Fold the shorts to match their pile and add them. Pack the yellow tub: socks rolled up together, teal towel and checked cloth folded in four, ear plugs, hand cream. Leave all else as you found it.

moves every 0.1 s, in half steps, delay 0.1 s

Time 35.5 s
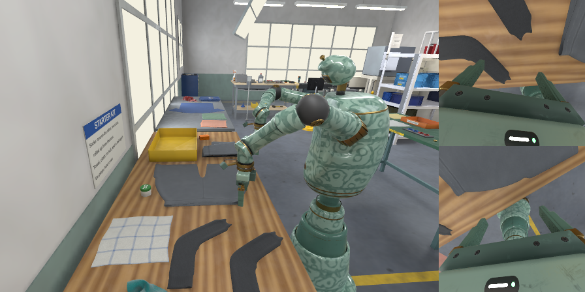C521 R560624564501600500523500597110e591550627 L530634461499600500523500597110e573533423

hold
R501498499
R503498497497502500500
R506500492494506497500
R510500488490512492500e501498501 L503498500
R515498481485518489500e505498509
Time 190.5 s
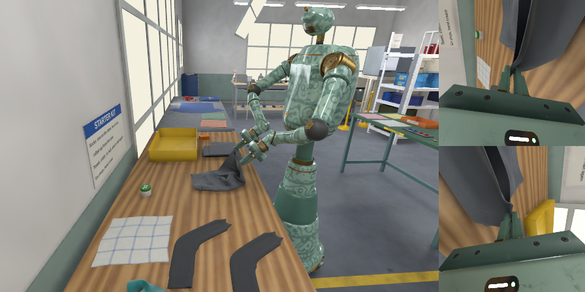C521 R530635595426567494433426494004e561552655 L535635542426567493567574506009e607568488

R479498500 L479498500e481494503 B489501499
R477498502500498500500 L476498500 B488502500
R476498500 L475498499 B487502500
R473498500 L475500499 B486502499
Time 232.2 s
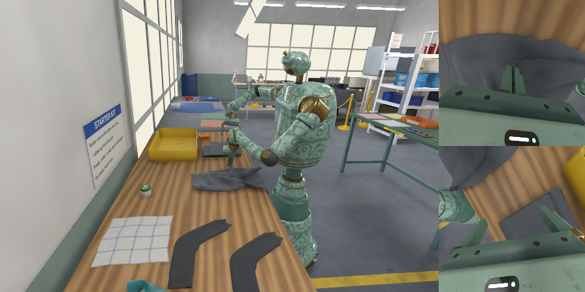C521 R525636658491591459402500522110e580562727 L522660588485598512598514510003e571617523

L511466465513500515500
L512468462513500515500
L512472459513500515500
L513474458513500515500
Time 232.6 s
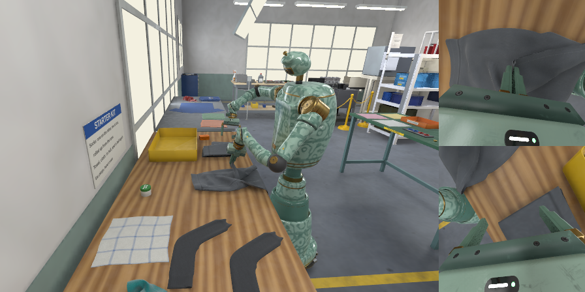C521 R525636658491591459402500522110e580562727 L524653581473594522596525513003e577618510

L513476458513500515500
L513480458513500515500e551498446
L512482459512500513500e550496448
L512486459511500512500
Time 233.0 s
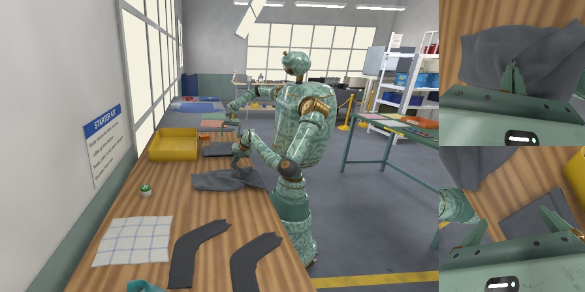C521 R525636658491591459402500522110e580562727 L527648571462587531593534516003e587618497

L512488462511500512500
L508492476
hold
hold
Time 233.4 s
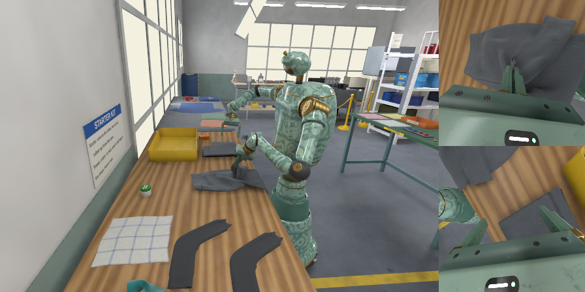C521 R525636658491591459402500522110e580562727 L529645564456582537590540518003e596615487

hold
hold
B492500500
B477500500
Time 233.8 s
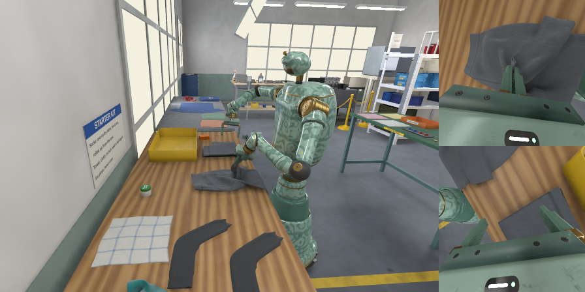C521 R525636658491591459402500522110e580562727 L529645564456582537590540518003e596615487

B463500500
B453500500
B450500500
B454500500
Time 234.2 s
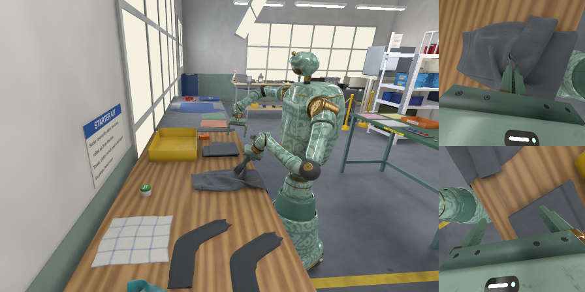C521 R539636659491591459402500522110e595562728 L544645565456582537590540518003e610615489

B464500500
B479500500
hold
hold
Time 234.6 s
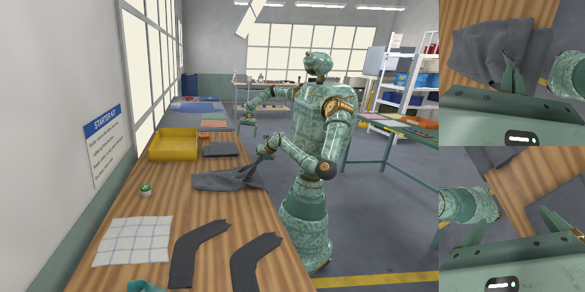C521 R555636661490591459402499522110e610562730 L559645567456582537590541518003e626615490

hold
hold
hold
hold
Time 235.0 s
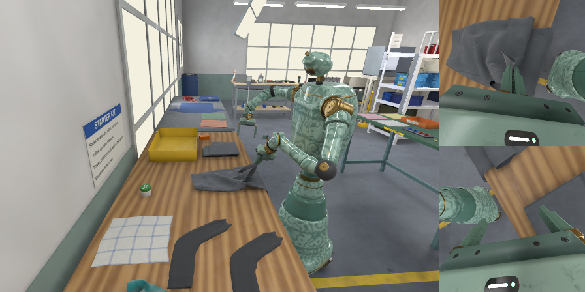C521 R555636661491591459402500522110e610562730 L559645567456582537590540518003e626615490

hold
L508506490505500506500
L515510481512500513500
L521512475515500516500
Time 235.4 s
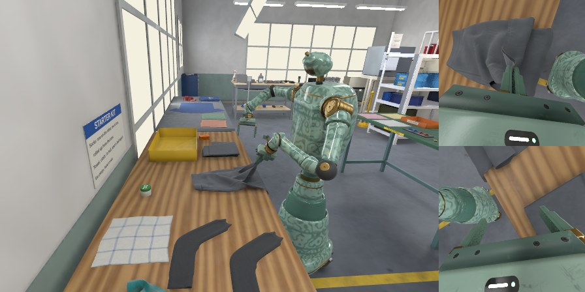C521 R554636661491591459402500522110e610562730 L559646566455581538589541519003e628615489

L520514474513500518500
L518516475515500519500
L518516475518500519500
L521518473518500519500
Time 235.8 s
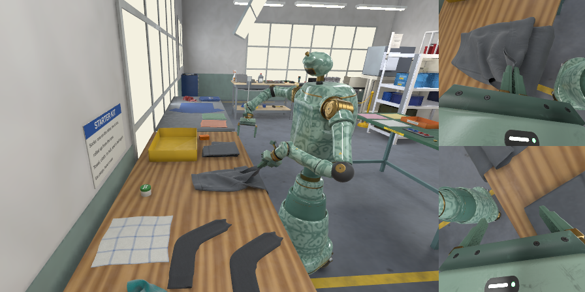C521 R555636661491591459402500522110e610562730 L563649560445570546583551523003e642612481

L523518471516500521500
L524520473516500521500
L522522474516500518500
L522522474513500515500
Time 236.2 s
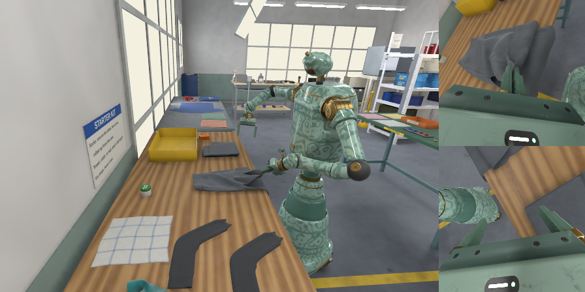C521 R555636661491591459402500522110e610562730 L568653554436555553575559529003e655607477

L522524474511500512500
L521524473511498512500
L521524475511498512500
L519524477509500510500
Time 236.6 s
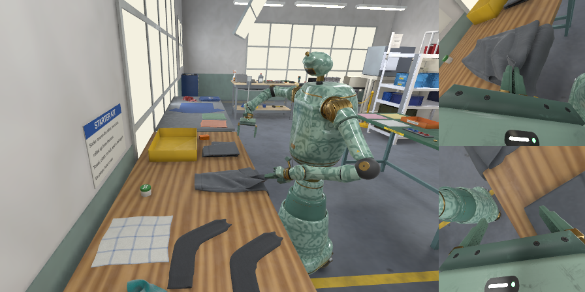C521 R555636661491591459402500522110e610562730 L573659548431543558569564535003e662605476

L518524478507500510500
L516522480507498510500
L516520482508498509500
L510512491505500506500
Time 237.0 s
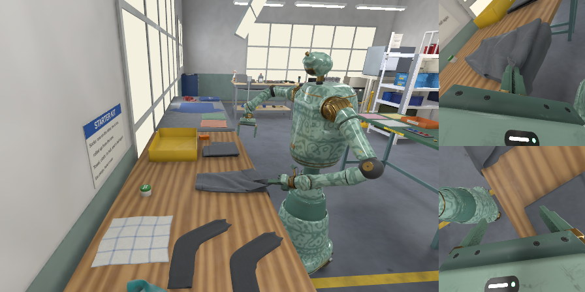C521 R555636661491591459402500522110e610562730 L577664544428534560564567539003e667605477

hold
L500500500
hold
hold
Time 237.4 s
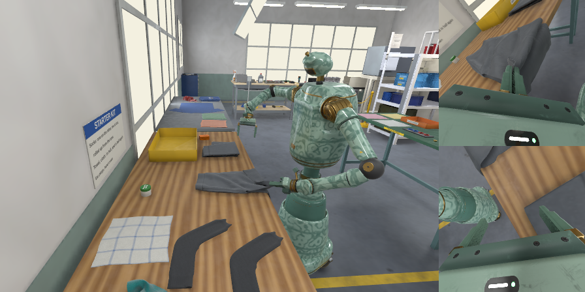C521 R555636661491591459402500522110e610562730 L578666543427531561562567540003e667606478

hold
hold
hold
hold
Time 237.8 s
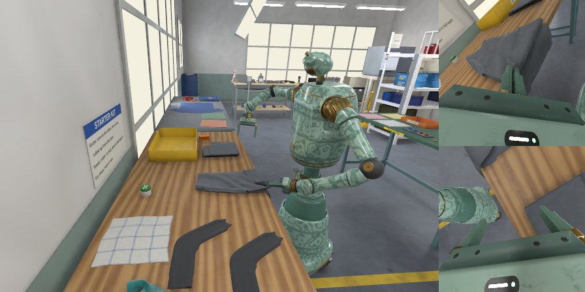C521 R555636661491591459402500522110e610562730 L578666543427531561562567540003e667606478

hold
hold
hold
L501508504
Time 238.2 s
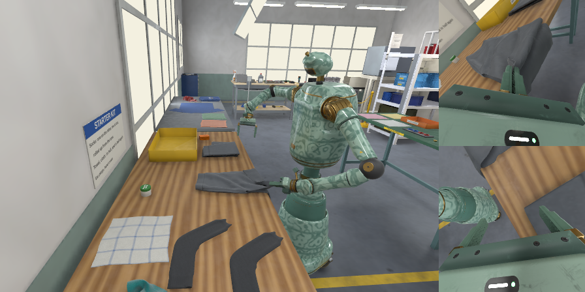C521 R555636661491591459402500522110e610562730 L578666543427531561562567540003e667606478

L504516510
L505518512
L506518513
L506520513
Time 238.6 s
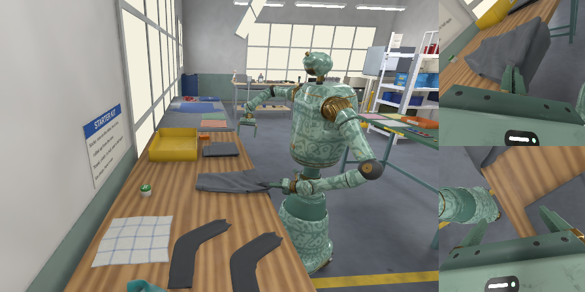C521 R555636661491591459402500522110e610562730 L578669544427531561562567540003e667608479

L505522512
L505520512
L505516512
L504510507
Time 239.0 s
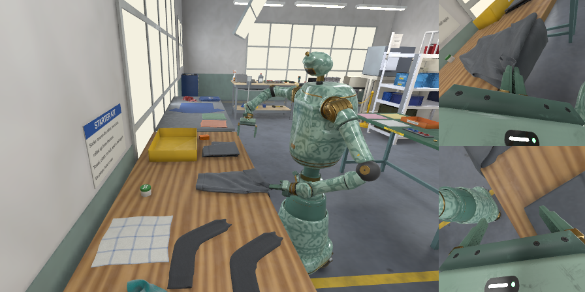C521 R555636661491591459402500522110e610562730 L580673547427531561562567540003e667611483

hold
hold
hold
L501498499500500500525
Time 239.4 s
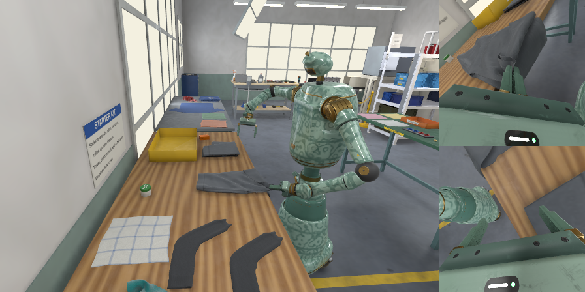C521 R555636661491591459402500522110e610562730 L580675548427531561562567540003e667612484

L504498496500500500536
L507496493
L509496492500500500505
L516492485
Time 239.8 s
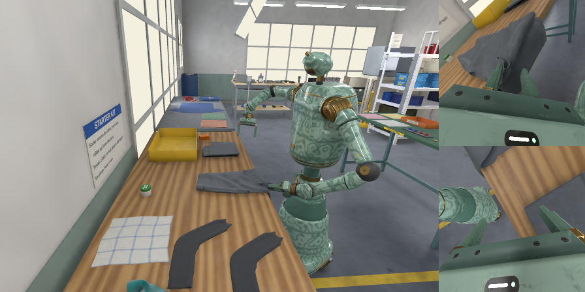C521 R555636661491591459402500522110e610562730 L581674547427531561562567540039e668612483

L526488479500500500505
L534476472
L535468470
L523476481
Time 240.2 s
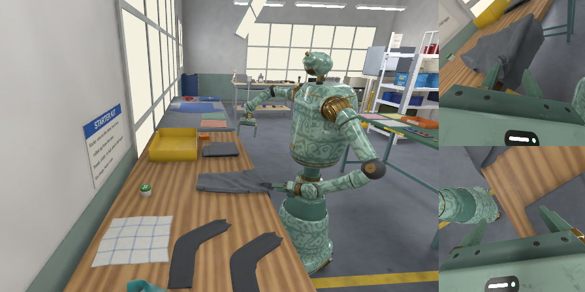C521 R555636661491591459402500522110e610562730 L586671542427531561562567540049e672606480

hold
L500498500
hold
R499500499 L500498497501500499505
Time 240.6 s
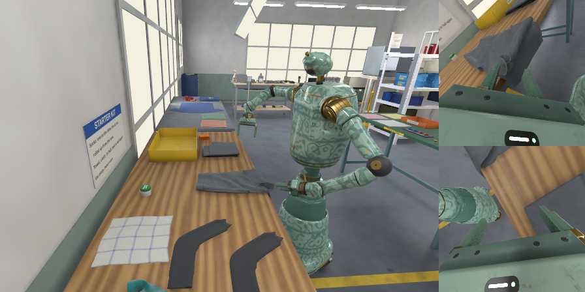C521 R555636661491591459402500522110e610562730 L589668540427531561562567540049e675603478

R493504495 L498488491499496493500
R485508492497498500500 L495476483495494486504
R481510488497496500500 L495472480494494481500
R479510489499496501500 L495472483494494478504
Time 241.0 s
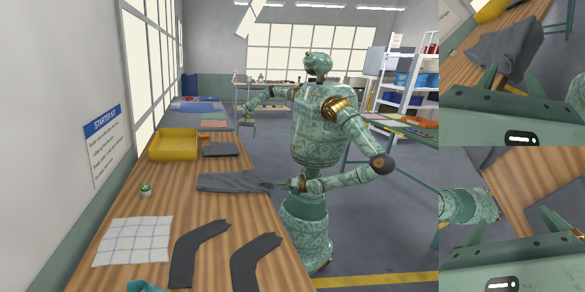C521 R552637660491590458402500521110e608562729 L588665537428538558566563541058e675600476

R482510489499498501500 L494472484494494478500
R482510489496498501500 L494470484495494480505
R479510489496496501500 L494470484495494480500
R479510489 L492472485494494478504
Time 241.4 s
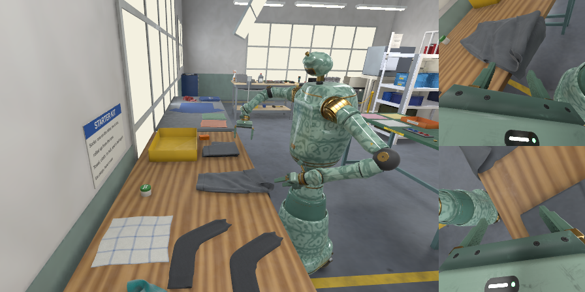C521 R548640657492589456402500519110e603563726 L587658534432551553573554541067e674592471

R482510489499498501500 L492472488494494478500
R482510489497496500500 L492470488494494478506
R482510489496496501500 L492470488494492478500
R482510489 L491472490493492477505e477476483
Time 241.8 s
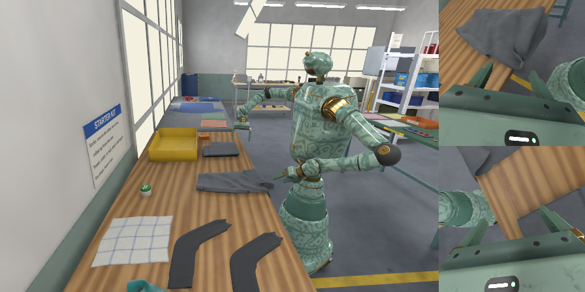C521 R544642655493588454401500516110e599565724 L585652531440564547579543543077e670585466

R482510489497498500500 L492472491493494477500
R482508489497496500500 L492472491493494477505
R483508491497496503500 L490472492494492476500
R485510489497496503500 L489472494494492476500
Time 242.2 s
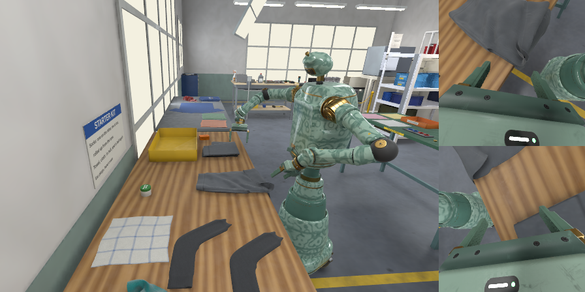C521 R540644652494587452401500513110e595567721 L583646529449576541583531546088e663579463

R485510492496496501500 L487472495495488480500
R486508491 L487472498496480484504
R486508491497498500500 L484474501498476486500
R486508491496498501500 L483472502498476486500
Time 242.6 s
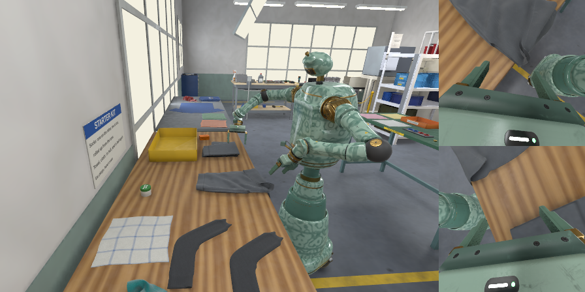C521 R537647650494586449401500511110e592569719 L580640528456584533581520556092e657579462

R485508489496498501500 L481472503498476486500
R485508489496498501500 L483474505498476486504
R486508491496498501500 L483474508498476486500
R488508492497498500500 L483474511498476486500
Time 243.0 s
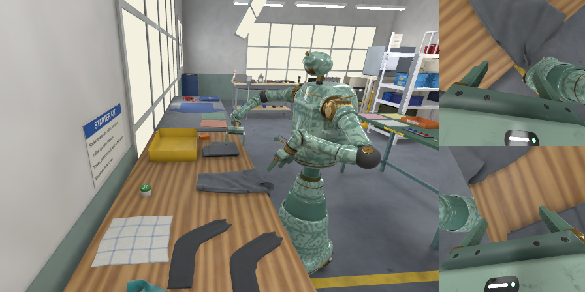C521 R533649648495584446400500509110e590571716 L577634529461589524571512570096e651587464

R488506492497496500500 L480474513496476487500
R488506492494496500500 L480476513496476487504
R488508492 L479476516499476487500
R489508491496498501500 L481476518499476487500
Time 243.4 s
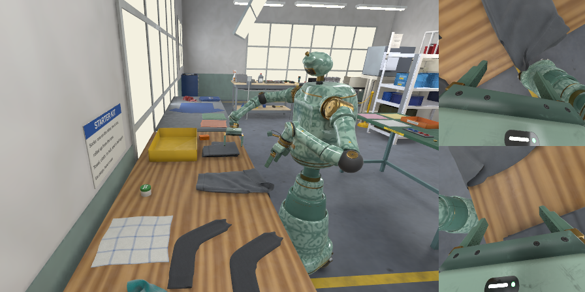C521 R530651646497582444400501506110e588574713 L572628532466593516558507582100e638594469

R490506492496498501500 L481478520499478487500
R490506495497498500500 L481478520498478489503
R490504492497498500500 L479478522496478487500
R492504494496498501500 L479480522498478489500
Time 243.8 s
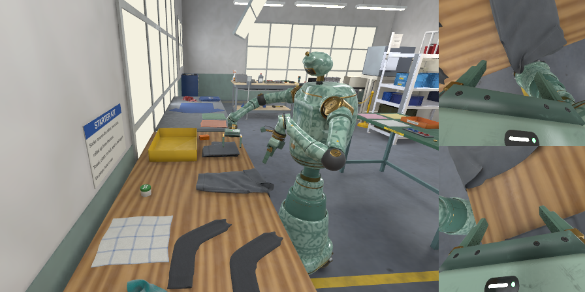C521 R528652644498581441400501505110e586576711 L568624537472596510543503590103e623595474

R493506495496498501500 L482482525499478487500
R495506494 L483482526499478487503
R492504494499498501500 L480482526498480489500
R493502495497498500500 L479484527499480490500
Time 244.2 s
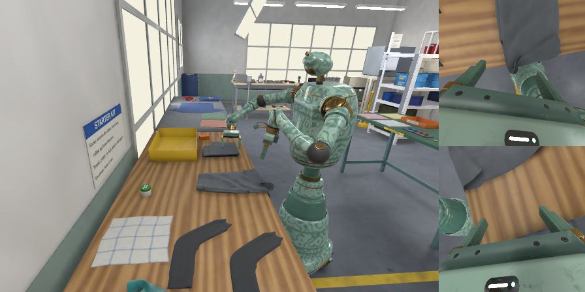C521 R526653643498580439400500503110e585578709 L563620542480598505528501596106e609590479

R496502496497498500500 L480484529499480490500
R496504496496496501500 L482486530499480490503
R496504496 L482486530499482490500
R496502496497498500500 L482486530499482490500
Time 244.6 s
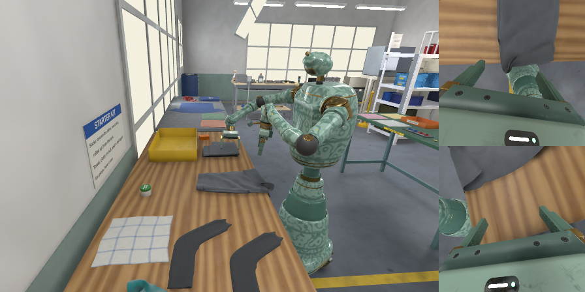C521 R525654642500578437400500501110e584580707 L559617549488599502513500599109e598584485

R496502496497498500500e495498494 L482486530499482490500e463482534
R497502497 L482488530500482492500
R499500499499500501500 L488492519
L497496506500496500500
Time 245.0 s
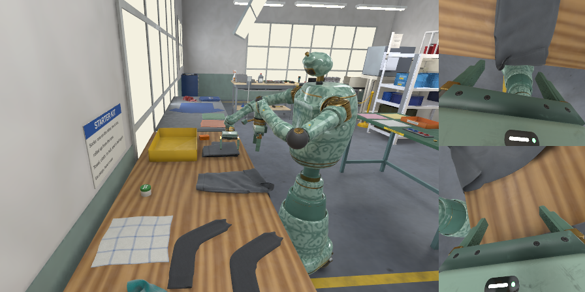C521 R524655641500577436400500500110e582580706 L555614555495600500500500600109e589580493

L503500500500500500500
hold
B500501500
B503507500
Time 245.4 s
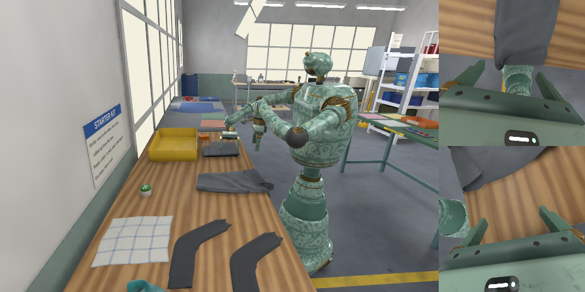C521 R524655641500577436400500500110e583581706 L555614556495600500500500600109e589579493

B509517500
B515528500
B518534499
B518535499
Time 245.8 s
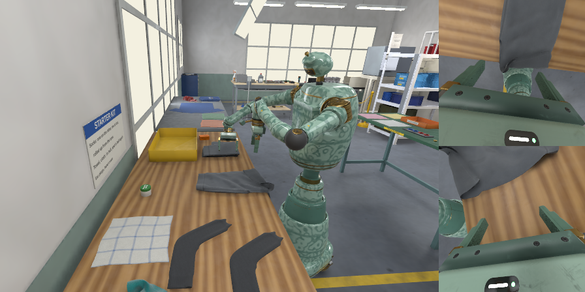C521 R520655632500576436400500500110e580581699 L551614547495600500500500600109e586579486

B516530500
B511520500
B504509500
hold
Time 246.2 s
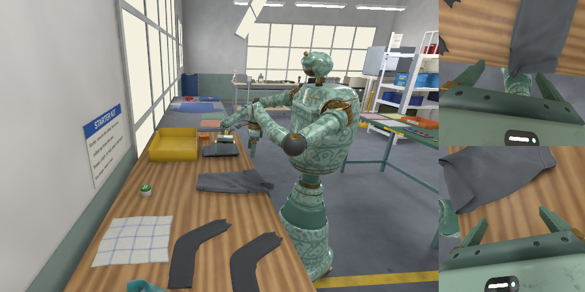C521 R515655620500577436400500500110e574580686 L546614535495600501500499600109e580579473

hold
hold
hold
hold
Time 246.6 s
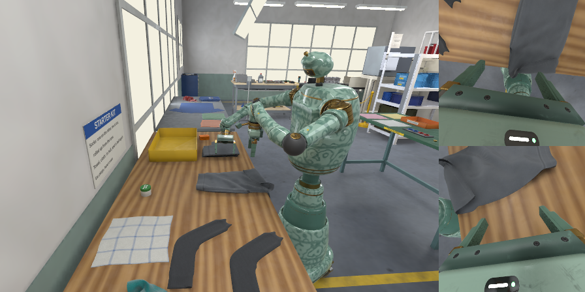C521 R516655621500577436400500500110e574580685 L546614535495600500500500600109e580579473

hold
hold
hold
R501500499500500500497 L500500500500502500500
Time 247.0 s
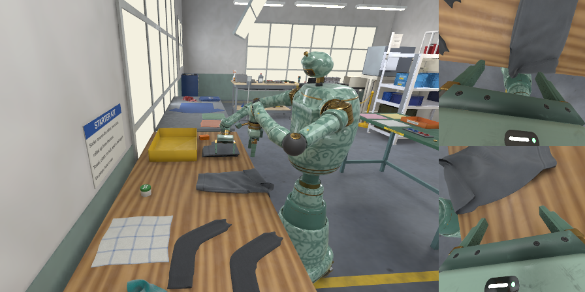C521 R516655621500577436400500500110e574581685 L546614535495600500500500600109e580579473

R506500497504500502500 L497500503500510500500
R510500496508500503497 L493500504500518500500
R512498495508500503500 L491502505500520500500
R513500494508500503497 L491504505500520500500
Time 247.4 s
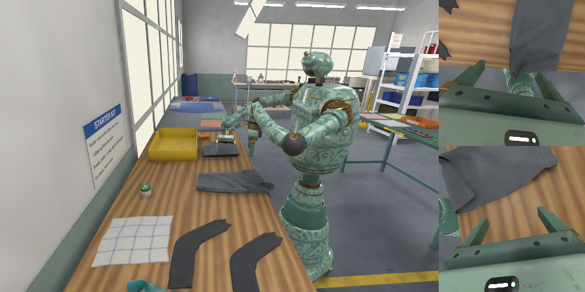C521 R517655620499579439400498500104e574579686 L545614536495600501509500600109e580580473

R510500493510500505500 L491504505500522500500
R512500492510500505496 L493506504499524499500
R512500492510500505500 L491508502499524499500
R512502492511500503497 L490510504500524500496e501522513
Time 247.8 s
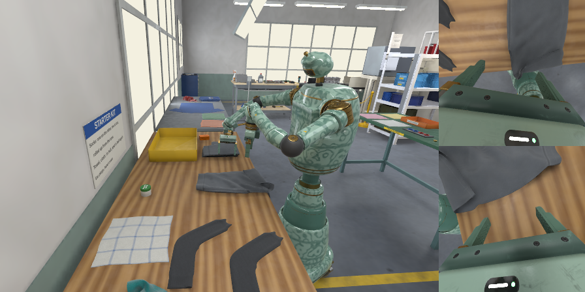C521 R519655619496583444400495500097e574577687 L543616537496600501526500597109e579582476

R512502489511500503500 L491512505499524501500e502526514
R512500489510500505496 L493514504499524501500
R513500488511500503500 L493516504500524500500
R512500486511500503496 L491518505500526500500e500508506
